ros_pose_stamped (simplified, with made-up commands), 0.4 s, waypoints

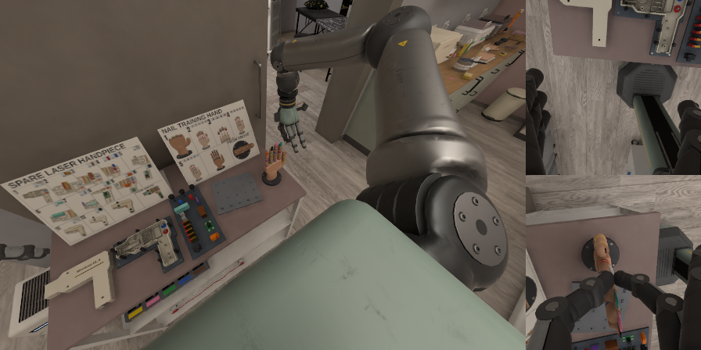R 528 -457 237, -16 1 -99, -99 2 16, 0, tips 0 -8 144, 23 83 144, 0 7 146, -23 87 141. L 428 338 390, 0 0 -100, 0 -100 0, 126, tips 0 76 145, 23 -74 147, 0 -74 147, -23 -74 147. Base. Head -35 53. Camera 116 -43 746, 49 -34 -80, -57 -82 0
right_pose: {position: {x: 0.5284, y: -0.4567, z: 0.2366}, orientation: {x: 0.698, y: -0.711, z: -0.061, w: 0.056}}
right_gripper: {position: 0.0000}
right_thumb: {thumb_x: 0.0000, thumb_y: -0.0076, thumb_z: 0.1443}
right_index: {index_x: 0.0230, index_y: 0.0831, index_z: 0.1437}
right_middle: {middle_x: 0.0000, middle_y: 0.0069, middle_z: 0.1457}
right_ring: {ring_x: -0.0230, ring_y: 0.0867, ring_z: 0.1415}
left_pose: {position: {x: 0.4275, y: 0.3382, z: 0.3903}, orientation: {x: 1.000, y: 0.000, z: -0.001, w: 0.000}}
left_gripper: {position: 0.1261}
left_thumb: {thumb_x: 0.0000, thumb_y: 0.0757, thumb_z: 0.1449}
left_index: {index_x: 0.0230, index_y: -0.0741, index_z: 0.1465}
left_middle: {middle_x: 0.0000, middle_y: -0.0741, middle_z: 0.1465}
left_ring: {ring_x: -0.0230, ring_y: -0.0741, ring_z: 0.1465}
base: {forward: 0.0000, left: 0.0000, turn_left: 0.000}
head: {pan: -0.609, tilt: 0.926}

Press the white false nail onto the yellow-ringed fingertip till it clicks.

right_pose: {position: {x: 0.5275, y: -0.4567, z: 0.2114}, orientation: {x: 0.702, y: -0.708, z: -0.057, w: 0.056}}
right_thumb: {thumb_x: 0.0000, thumb_y: 0.0033, thumb_z: 0.1392}
right_index: {index_x: 0.0230, index_y: 0.0883, index_z: 0.1398}
right_middle: {middle_x: 0.0000, middle_y: -0.0105, middle_z: 0.1368}
right_ring: {ring_x: -0.0230, ring_y: 0.0866, ring_z: 0.1415}
left_pose: {position: {x: 0.4267, y: 0.3382, z: 0.3906}, orientation: {x: 1.000, y: 0.000, z: 0.000, w: 0.000}}
base: {forward: 0.0000, left: -0.0002, turn_left: 0.000}
